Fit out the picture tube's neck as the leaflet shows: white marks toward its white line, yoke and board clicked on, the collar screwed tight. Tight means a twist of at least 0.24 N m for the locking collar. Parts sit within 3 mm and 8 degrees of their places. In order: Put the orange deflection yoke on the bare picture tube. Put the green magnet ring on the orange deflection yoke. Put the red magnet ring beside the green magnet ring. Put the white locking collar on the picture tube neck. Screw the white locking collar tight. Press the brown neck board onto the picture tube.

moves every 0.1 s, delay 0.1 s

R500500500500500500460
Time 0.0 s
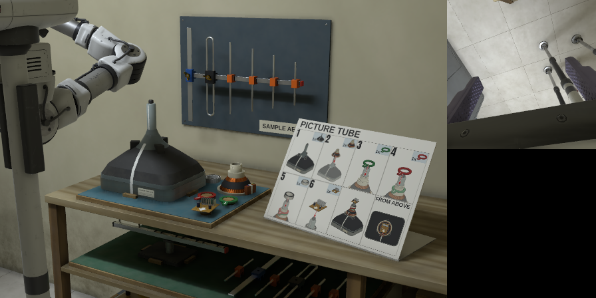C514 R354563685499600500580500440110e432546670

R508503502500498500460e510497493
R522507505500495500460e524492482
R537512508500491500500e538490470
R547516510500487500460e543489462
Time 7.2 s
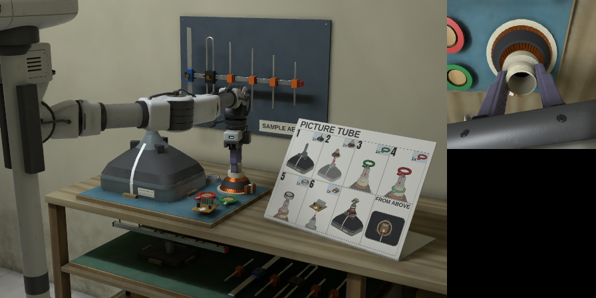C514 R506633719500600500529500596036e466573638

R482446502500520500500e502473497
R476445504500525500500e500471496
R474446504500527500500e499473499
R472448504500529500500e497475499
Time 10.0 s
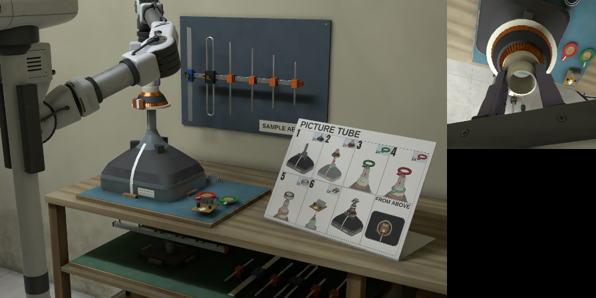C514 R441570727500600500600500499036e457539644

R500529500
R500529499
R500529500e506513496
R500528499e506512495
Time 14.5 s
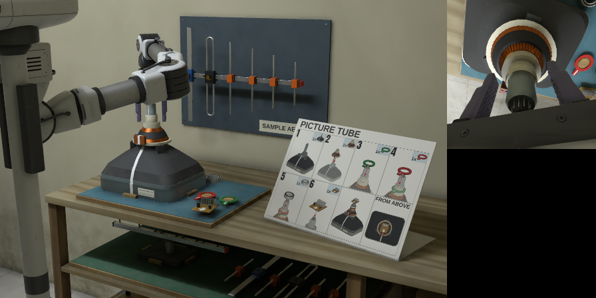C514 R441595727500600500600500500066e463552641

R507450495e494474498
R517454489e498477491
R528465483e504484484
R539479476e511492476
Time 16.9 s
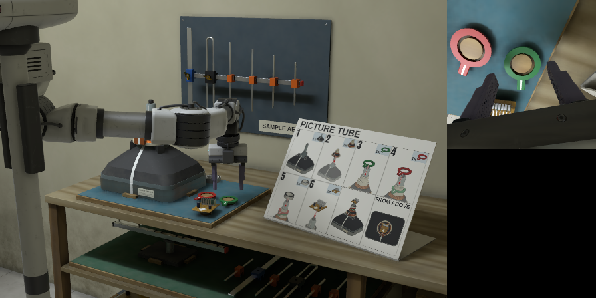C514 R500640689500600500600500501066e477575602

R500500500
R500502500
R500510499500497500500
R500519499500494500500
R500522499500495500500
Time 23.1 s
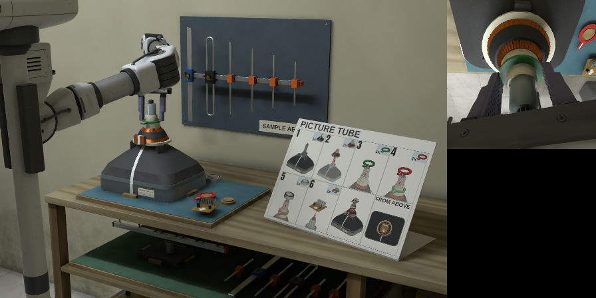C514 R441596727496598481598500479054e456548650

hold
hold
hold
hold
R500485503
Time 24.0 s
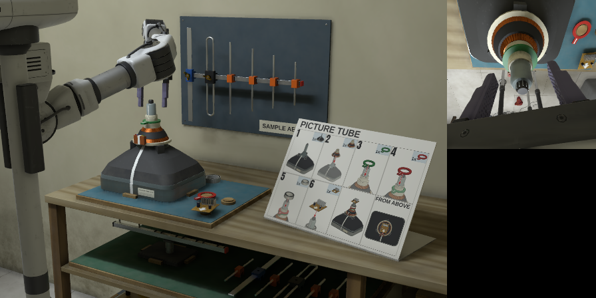C514 R442583729496598482597499475067e453543651

R527466486501514497500e504481485
R537479476502516497500e516485472
R540491470502518497500e522490464
R540506468502519497500e525498461
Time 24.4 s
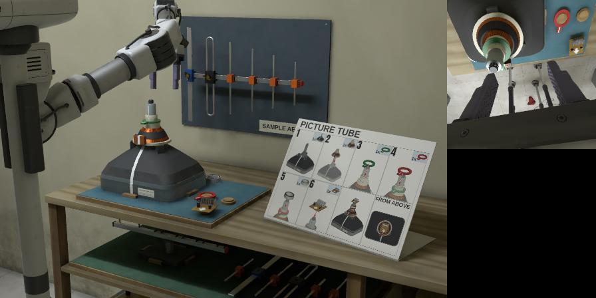C514 R454571722496599485590497456067e454535646

R537517470502519497500e524503462
R531528474502519497500
R526534479502519497500
R521540483502519497500
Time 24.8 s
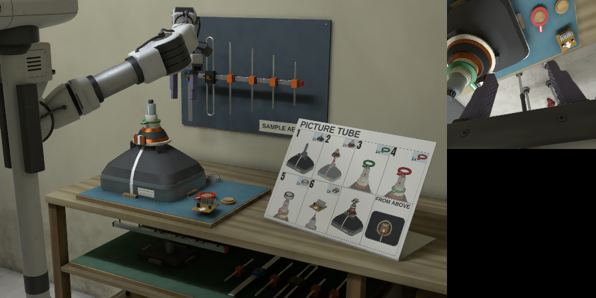C514 R468579711497599489574495433067e464536630

R518542486503519497500e514514476
R515545488503519497500e512514479
R513546489503519498500e511516482
R511547491503519499500e510519485
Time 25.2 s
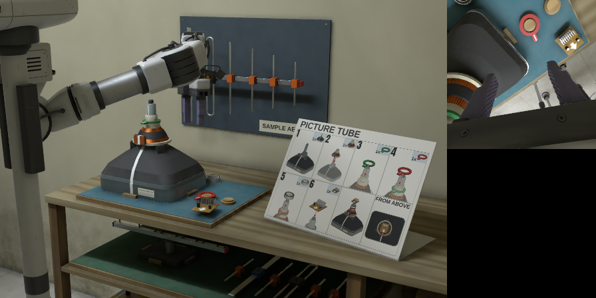C514 R475596705499600493552495415067e470542620

R510549492503519499500e509520486
R509551492503519498500e508521488
R510553491502518498500e508525488
R510554492502517499500e507527489
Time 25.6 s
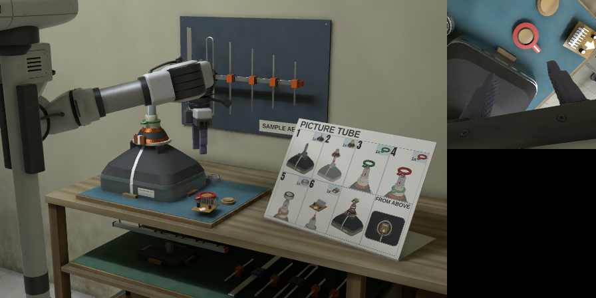C514 R479617701499600497527497404067e474550614

R509553493503516499500e505523493
R506545495502513499500
R504533497502509499500
R502517499501504500500
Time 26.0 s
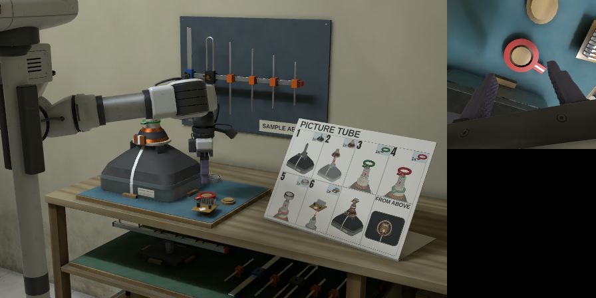C514 R483637699500600499507499400067e476560611

R501506499
R500500500500500500500
hold
R500502500
R502510500
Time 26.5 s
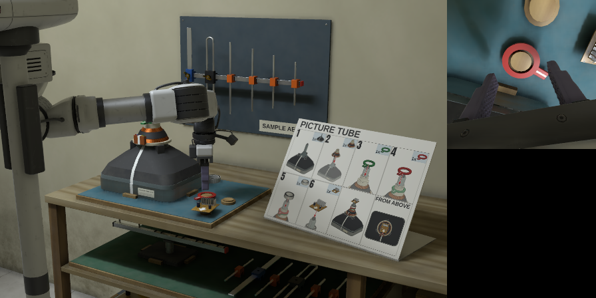C514 R483640699500600500504500400067e476563611

R503518500
R503520500
R501516500
R500509500
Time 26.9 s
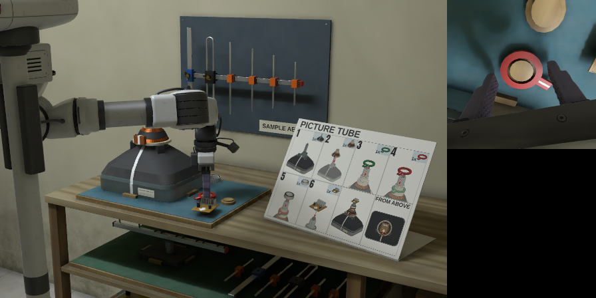C514 R484646699500600500504500400067e476567611

R500503500
hold
R500500500500500500481
hold
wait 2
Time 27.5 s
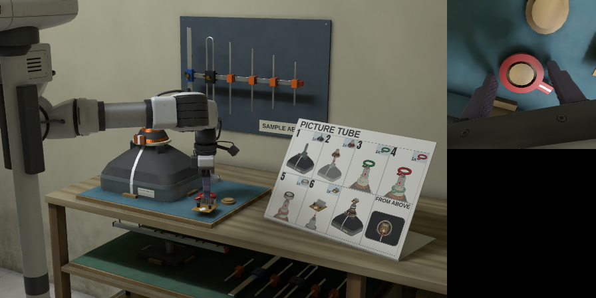C514 R484648699500600500504500400067e476568612

hold
hold
hold
hold
R500486500500500500490e500490498
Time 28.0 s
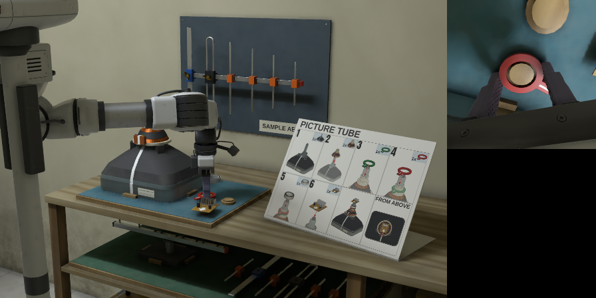C514 R484648699500600500504500400054e476568612

R500470500500499500500e500482497
R500455500500498500500e499473496
R498449501500498500500
R497445502500498500500
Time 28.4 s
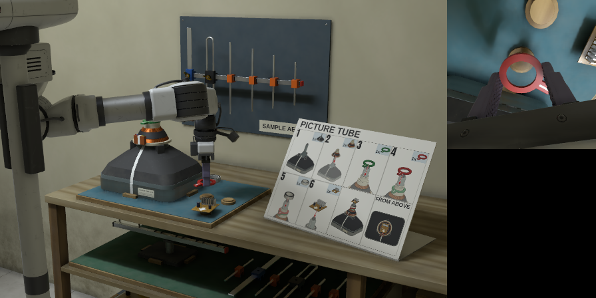C514 R484635699500600500506500400053e476562611

R496444503500497500500e496472500
R494445504499496501500e495473503
R492445506499496500500e493472505
R489446508500497500500e492474507
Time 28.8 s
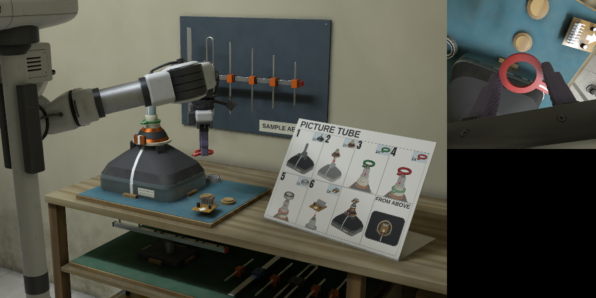C514 R482612700500600500511500401053e474550610

R487447510500497500500e491476509
R481450513500496500500e490478513
R475455516500496500500e489479517
R468462520500496500500e487482522
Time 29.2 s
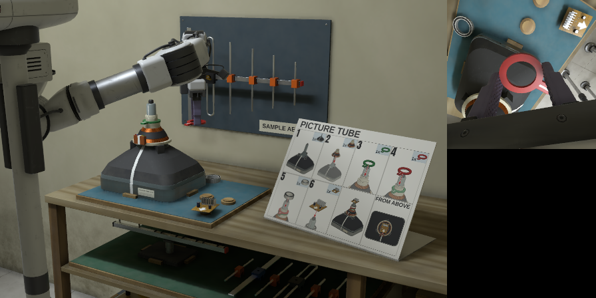C514 R475591705500600500516500401053e471540614

R463469524500497500500e486485527
R459477528500497500500e484488531
R456483529500496500500e483491532
R455489529e483495532
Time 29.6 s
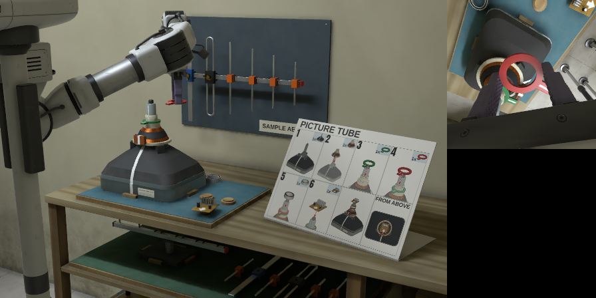C514 R460579715500600500521500402053e465534624

R456493528500497500500e483497531
R464497524e484498527
R473499518500498500500
R485500510
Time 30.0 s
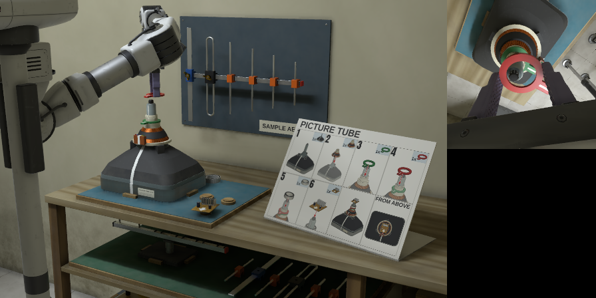C514 R443576726500600500524499403053e458532637

hold
hold
hold
R500512500
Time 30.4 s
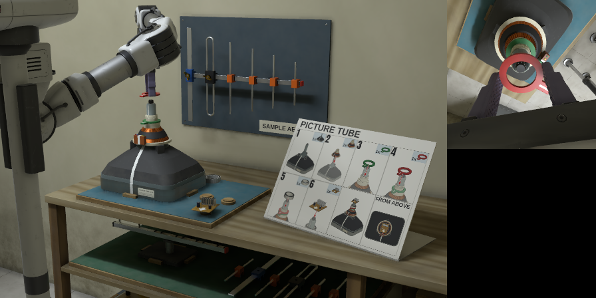C514 R441576727500600500525500403053e456532640

R499523500
R499530500
R499528500e506510498
R500523500e504507498
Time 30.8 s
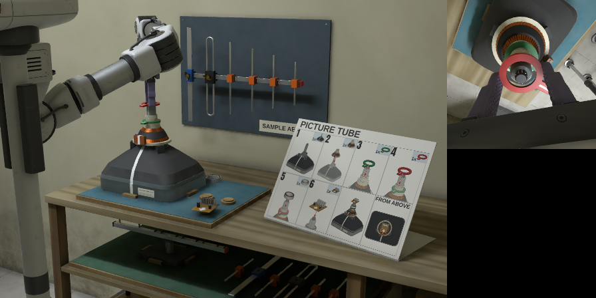C514 R440585727500600500525500403053e458536640

R500516500
R500513500
R500512500
R500512500
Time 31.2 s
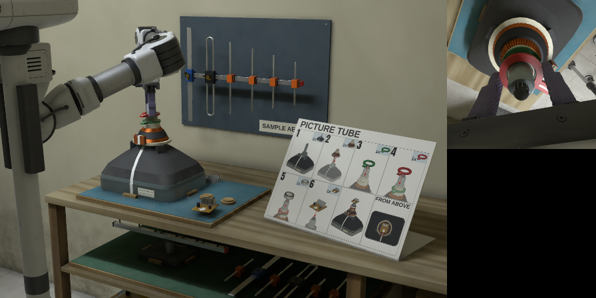C514 R440592727500600500525500403053e460538640

R500511500
R500507500
hold
hold
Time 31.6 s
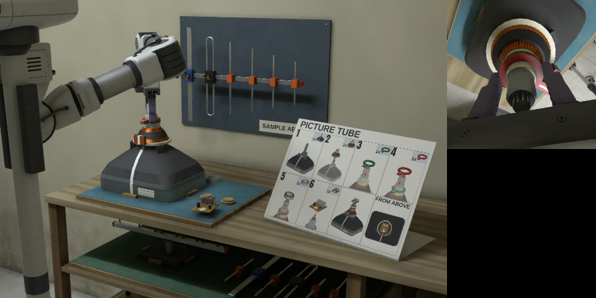C514 R440596727500600500525500403053e460541640

hold
R499500499500500500508
hold
R500500500502500501513
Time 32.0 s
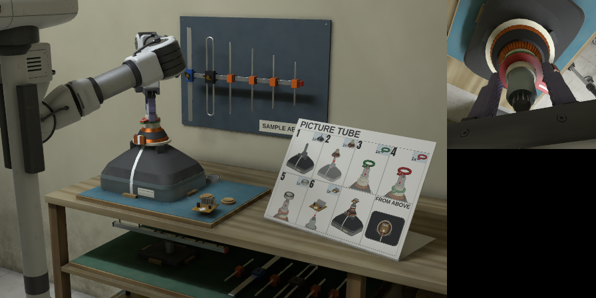C514 R440595727501600499525499403053e460540640

R500500500
hold
hold
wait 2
R500486500
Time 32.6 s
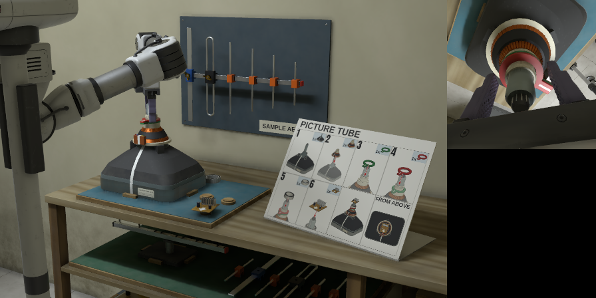C514 R440595727500600500525500403066e461541639

R500474501e494486501
R502473501
R507483502
R515500505500501500500
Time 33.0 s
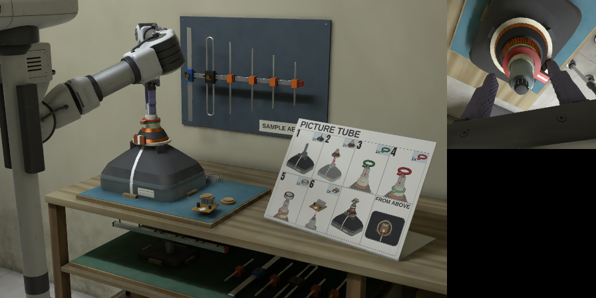C514 R441588727500600500525500403066e459537639

R523515508
R531529511499501500500
R536536513499502500500
R538541514500502500500e501523510
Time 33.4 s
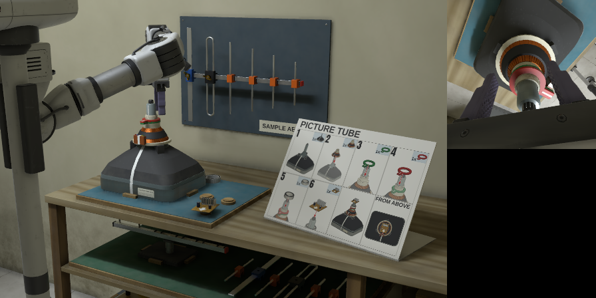C514 R449592730500600500524500403066e460541641

R538542514501502500500
R537542513501502499500
R537543513500502499500
R536543513500502499500
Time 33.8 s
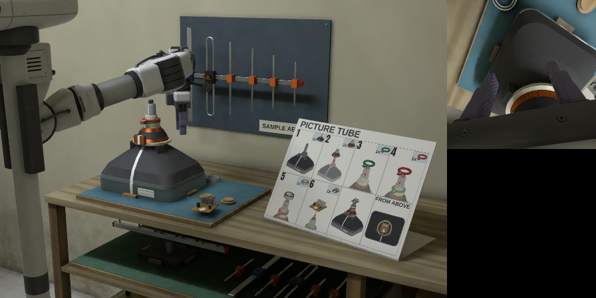C514 R465609736499600500521500402066e460551646

R535544512500502500500e488527521
R533544512500502500500
R530543512
R523539509501501499500
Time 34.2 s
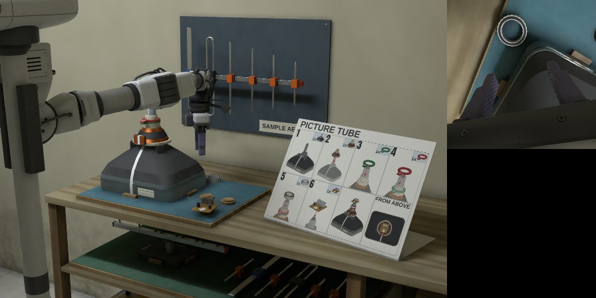C514 R480627741499600500518500402066e455563655

R515530506501501499500
R508516503
R502506501
hold
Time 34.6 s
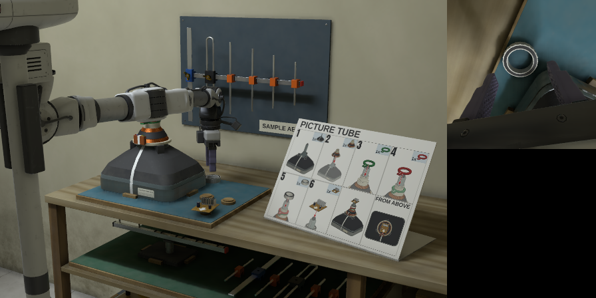C514 R487639743499600500516500401066e447573662

hold
R502511501
R503521501
R502525500
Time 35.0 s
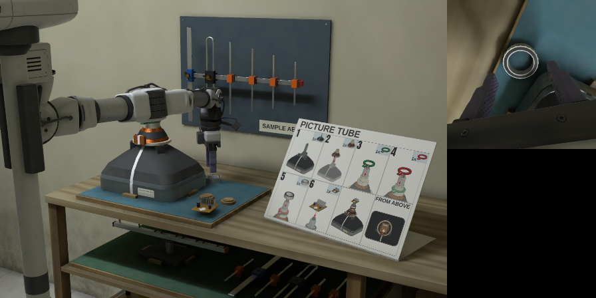C514 R487641743500600501516501401066e446574663

R501518500
R500510500
hold
hold
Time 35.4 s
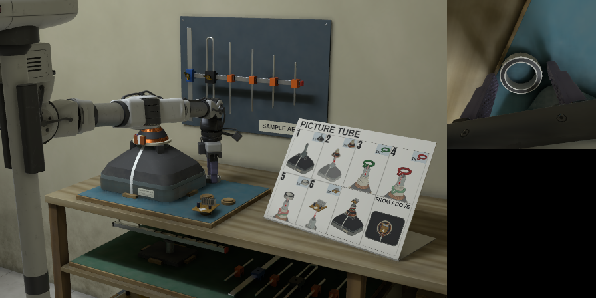C514 R488649743500600500516500401066e442579666

R500500500500500500472
hold
hold
hold
hold
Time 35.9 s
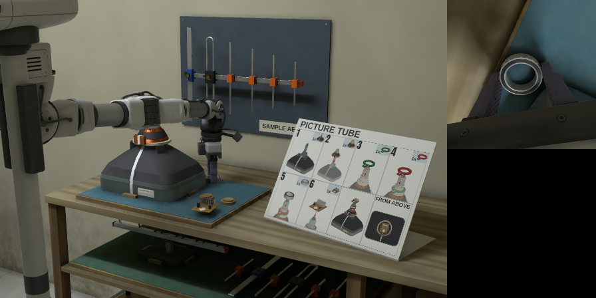C514 R488649743500600500516500401050e442579666

hold
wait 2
R500485500500496500500
R500470500500490500500
R500455500500482500500
